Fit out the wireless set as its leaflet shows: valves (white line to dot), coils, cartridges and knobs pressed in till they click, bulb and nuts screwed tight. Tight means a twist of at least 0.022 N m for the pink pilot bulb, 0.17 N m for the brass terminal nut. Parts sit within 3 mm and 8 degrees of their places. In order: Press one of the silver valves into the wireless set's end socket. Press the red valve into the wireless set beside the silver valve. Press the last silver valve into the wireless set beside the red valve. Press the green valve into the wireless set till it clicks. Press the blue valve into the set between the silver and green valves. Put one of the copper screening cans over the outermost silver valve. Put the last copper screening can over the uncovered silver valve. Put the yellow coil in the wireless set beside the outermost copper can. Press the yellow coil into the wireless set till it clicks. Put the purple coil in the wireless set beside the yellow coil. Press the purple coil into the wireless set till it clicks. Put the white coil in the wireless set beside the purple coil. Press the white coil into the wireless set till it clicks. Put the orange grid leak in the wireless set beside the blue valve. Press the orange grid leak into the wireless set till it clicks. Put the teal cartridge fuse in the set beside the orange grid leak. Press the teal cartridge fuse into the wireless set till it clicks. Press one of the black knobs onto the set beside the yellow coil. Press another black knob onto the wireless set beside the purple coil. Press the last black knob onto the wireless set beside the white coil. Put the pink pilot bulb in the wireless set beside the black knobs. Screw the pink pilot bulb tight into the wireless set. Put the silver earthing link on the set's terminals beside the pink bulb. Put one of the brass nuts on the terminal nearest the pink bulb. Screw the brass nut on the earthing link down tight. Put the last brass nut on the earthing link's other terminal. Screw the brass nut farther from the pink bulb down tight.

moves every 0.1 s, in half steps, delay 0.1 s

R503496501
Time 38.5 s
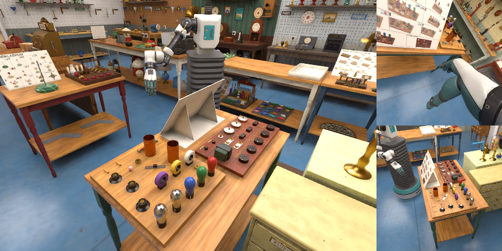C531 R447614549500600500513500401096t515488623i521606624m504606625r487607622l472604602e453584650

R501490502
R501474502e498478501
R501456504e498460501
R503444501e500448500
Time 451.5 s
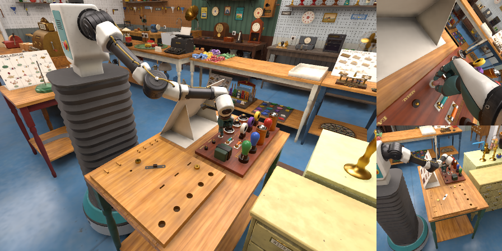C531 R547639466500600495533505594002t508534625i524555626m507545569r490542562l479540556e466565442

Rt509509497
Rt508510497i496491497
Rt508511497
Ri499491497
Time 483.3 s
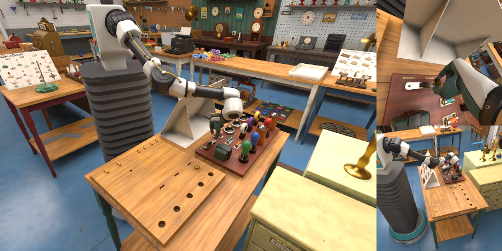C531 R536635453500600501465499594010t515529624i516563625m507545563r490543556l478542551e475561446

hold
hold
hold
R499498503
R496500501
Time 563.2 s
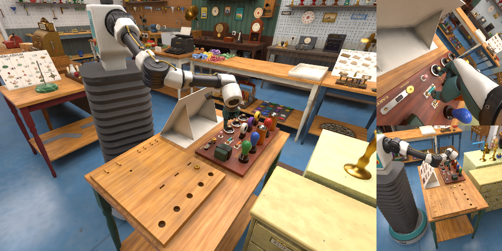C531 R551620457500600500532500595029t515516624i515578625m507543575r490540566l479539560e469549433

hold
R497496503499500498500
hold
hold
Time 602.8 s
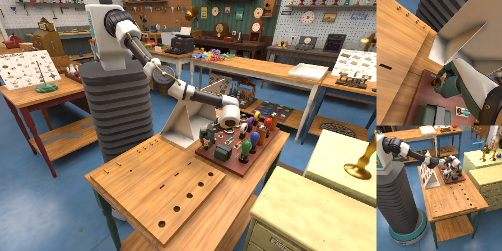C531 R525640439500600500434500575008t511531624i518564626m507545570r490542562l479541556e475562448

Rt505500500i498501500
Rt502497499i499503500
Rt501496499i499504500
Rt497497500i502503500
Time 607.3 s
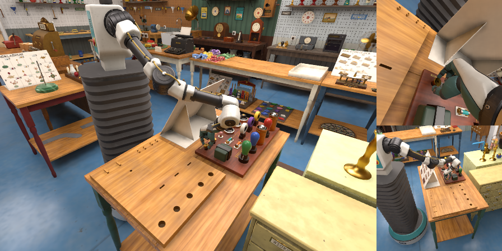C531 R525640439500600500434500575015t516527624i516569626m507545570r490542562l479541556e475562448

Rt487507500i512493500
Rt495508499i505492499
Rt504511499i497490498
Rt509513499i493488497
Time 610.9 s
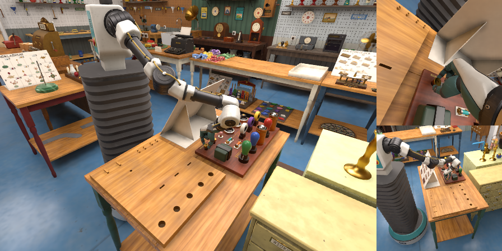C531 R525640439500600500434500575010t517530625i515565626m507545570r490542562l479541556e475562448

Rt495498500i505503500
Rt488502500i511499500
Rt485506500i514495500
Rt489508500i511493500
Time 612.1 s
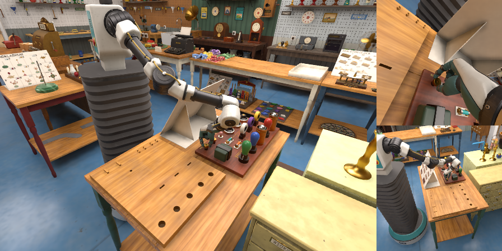C531 R525640439500600500434500575003t504535624i526561626m507545570r490542562l479541556e475562448

Rt512511496i494490496
Rt512512496i494489496
Rt511513496
hold
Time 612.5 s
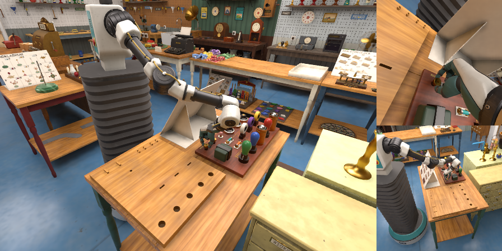C531 R525640439500600500434500575008t511531624i519564626m507545570r490542562l479541556e475562448

Rt504500499i498501500
Rt503497499i499503500
Rt502496499i499504500
Rt497497500i502503500
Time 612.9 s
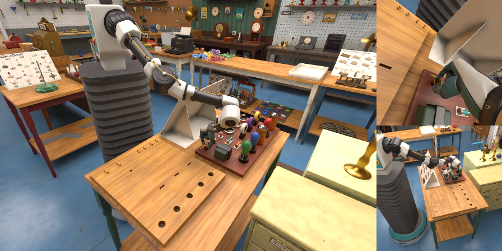C531 R525640439500600500434500575012t517529624i515566626m507545570r490542562l479541556e475562448

Rt490500500i508501500
Rt485504500i513496500
Rt486507500i513493500
Rt494508500i507493499
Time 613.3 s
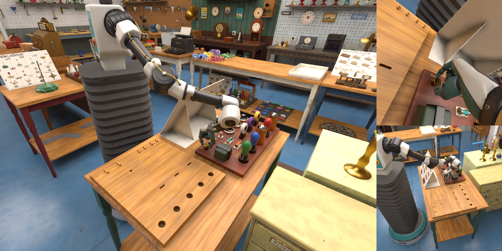C531 R525640439500600500434500575013t507528624i524568626m507545570r490542562l479541556e475562448

Rt503510500i499491499
Rt509513499i494488497
Rt509512498i493488497
Rt511508499i495491497
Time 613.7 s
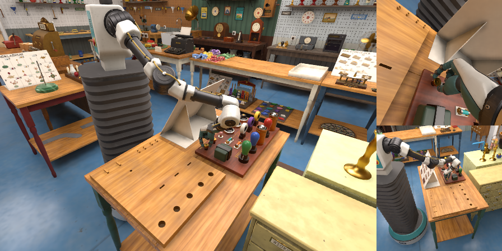C531 R525640439500600500434500575001t503536624i529559626m507545570r490542562l479541556e475562448

Ri495491497
Rt512508498i495491497
Rt512509497i494491496
Rt512510496i494490496
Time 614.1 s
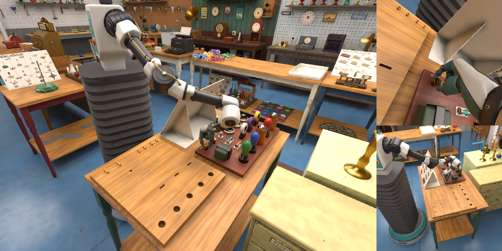C531 R525640439500600500434500575003t505535625i526561626m507545570r490542562l479541556e475562448

Rt512511496i494490496
Rt512513496i495488496
hold
Ri499487496
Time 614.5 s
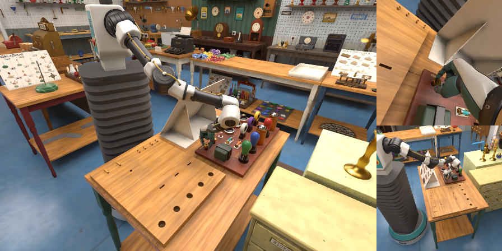C531 R525640439500600500434500575009t512531625i518564626m507545570r490542562l479541556e475562448

Rt503499499i498502500
Rt502496499i499505500
R496496501t500496500i501504500
Rt493498500i506502500
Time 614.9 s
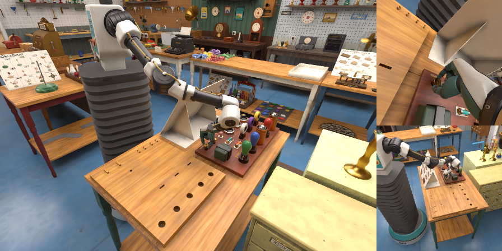C531 R525640439500600500434500575012t517529624i515567626m507545570r490542562l479541556e475562448

Rt487502500i512498500
Rt485507500i514494500
Rt490508500i509493500
Rt499509500i502492499
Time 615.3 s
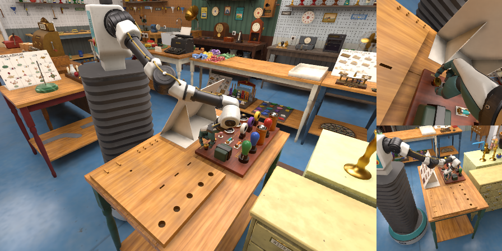C531 R525640439500600500434500575011t504529625i527566626m507545570r490542562l479541556e476562448

Rt506511498i495489497
Rt509512498i493487496
Rt511508499i495491497
Ri495491497
Rt511508498i495491497
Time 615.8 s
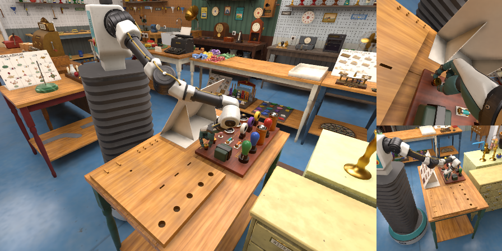C531 R525640439500600500434500575001t503536624i528560626m507545570r490542562l479541556e476562448

Rt511509497i494491496
Rt512509497i494490496
Rt512511496i493490496
Rt512512496
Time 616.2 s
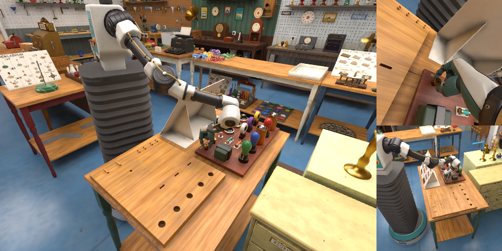C531 R525640439500600500434500575006t507533624i524563626m507545570r490542562l479541556e476562448

Rt511513496i496488496
hold
Rt504499500i498501500
Rt502496499i498504500
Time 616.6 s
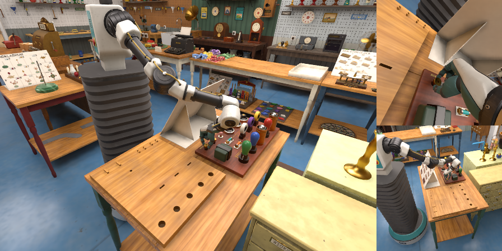C531 R525640439500600500434500575009t515531625i516565626m507545570r490542562l479541556e476562448

Rt501496499i499504500
Rt496497500i504502500
Rt489500500i510499500
Rt485505500i514495500
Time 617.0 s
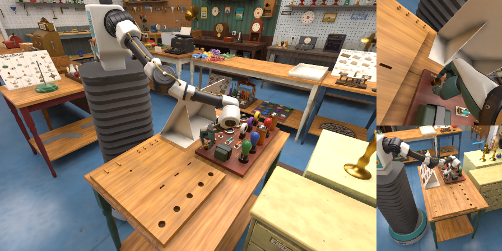C531 R525640439500600500434500575015t516527624i516569626m507545570r490542562l479541556e476562448

Rt487507500i512493500
Rt495509500i505492499
Rt504511499i497490498
Rt509513498i493488496
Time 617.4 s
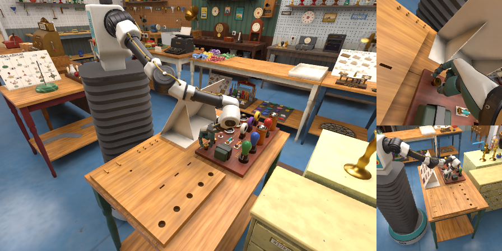C531 R525640439500600500434500575005t500533624i531562626m507545570r490542562l479541556e476562448

Rt511508499i494491497
hold
Rt511508498i495491497
Rt511508498i494491497
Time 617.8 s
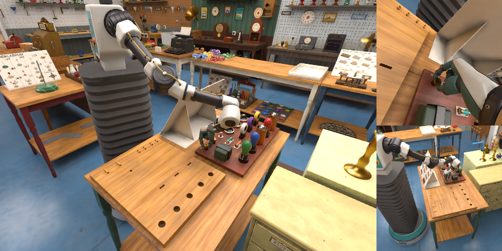C531 R525640439500600500434500575002t504536624i527560626m507545570r490542562l479541556e476562448

Rt512509497i494491496
Rt512510497i494490496
Rt512511496i494489496
Rt511513496i495488496
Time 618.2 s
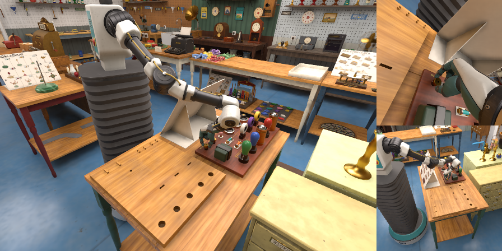C531 R525640439500600500434500575007t508533625i522563626m507545570r490542562l479541556e476562448

hold
Rt505500500i498500500
Rt503498499i499502500
Rt502496499i499504500
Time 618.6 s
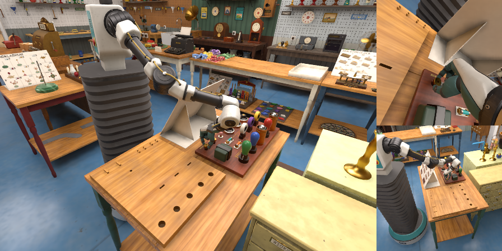C531 R525640439500600500434500575010t516531625i515565626m507545570r490542562l479541556e476562448

Rt498497500i501503500
Rt492499500i507501500
Rt486503500i513497500
Rt485507500i513494500
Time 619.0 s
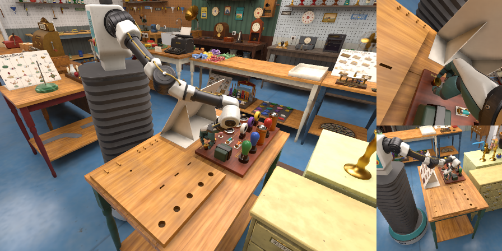C531 R525640439500600500434500575015t514527624i518569626m507545570r490542562l479541556e476562448

Rt491508500i508493500
Rt500509499i500491498
Rt508512499i495488497
Rt510512498i494488496
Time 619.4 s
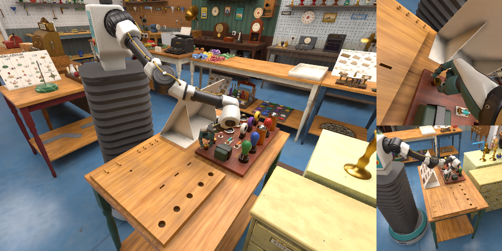C531 R525640439500600500434500575002t501536624i530561626m507545570r490542562l479541556e476562448

Rt511508499i495491497
Ri495491497
Rt511508498i494491497
Rt512508497i494491496
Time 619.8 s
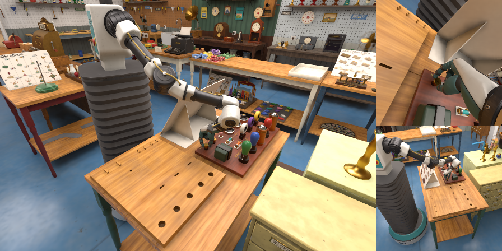C531 R525640439500600500434500575001t504536624i527560626m507545570r490542562l479541556e476562448

Rt513509497i494490496
Rt513510496i494489496
Rt512512496i494489496
Rt510513496
